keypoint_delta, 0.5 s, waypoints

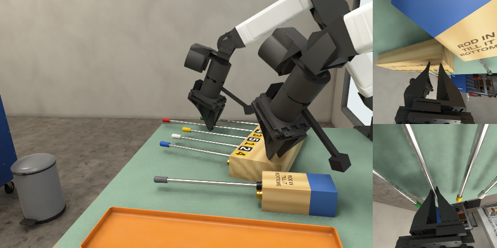R 58 309 850, -35 92 20, -50 0 -86, 7. L 166 268 556, -23 79 57, -93 0 -38, 22. Camera 331, -2 33 94, 100 5 0

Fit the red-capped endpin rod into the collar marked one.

R510499495494498496501498509 L500500500495500499504500502
